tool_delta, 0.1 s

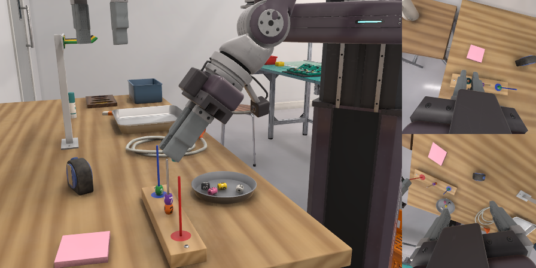R -190 27 764, 0 100 0, -81 0 59, 94. L -44 180 550, -60 77 -19, -31 -1 95, 15. Camera 344, 0 28 96, 100 1 0

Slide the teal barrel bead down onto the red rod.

R500500500500500500500 L492487509500500500485
